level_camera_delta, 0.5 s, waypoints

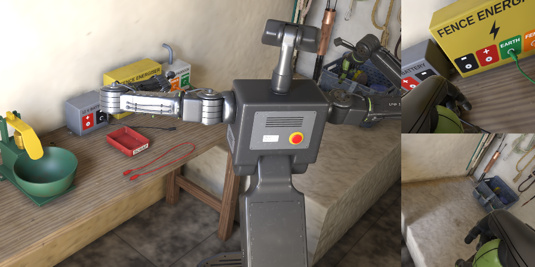R 621 860 1780, -17 99 3, 17 0 99, 15, tips 15 26 124, 15 69 125, 6 43 74, -10 40 66, -21 39 60. L -136 1092 1794, 15 97 17, 87 -5 -50, 15, tips 15 -26 124, 15 -68 125, 7 -44 74, -10 -40 66, -21 -39 59. Base. Camera 1181, 4 55 84, 100 -8 0

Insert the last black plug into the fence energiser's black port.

R500500500500500500499t500500500i500500500m500500500r500500500l501500500 L566518508504570503499t500500500i500500500m500500500r500500499l499500500 B500500500
